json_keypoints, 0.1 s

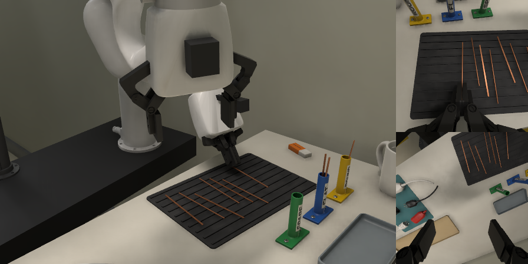R 530 -25 243, -2 7 -100, 56 83 5, 89. L 416 252 45, 58 -17 -79, -27 -96 2, 1. Camera 825 -405 445, -55 73 -41, 80 60 0
{"right": {"points": [531.8, -33.8, 363.0, 499.5, -70.2, 240.5, 560.4, 20.0, 246.2]}, "left": {"points": [346.6, 272.8, 140.8, 413.6, 241.7, 45.6, 419.2, 262.0, 45.3]}}

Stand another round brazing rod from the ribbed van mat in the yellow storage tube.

{"right": {"points": [531.8, -33.9, 363.1, 499.5, -70.3, 240.6, 560.5, 19.9, 246.2]}, "left": {"points": [354.7, 281.5, 174.1, 425.1, 249.6, 81.8, 427.4, 269.2, 78.9]}}
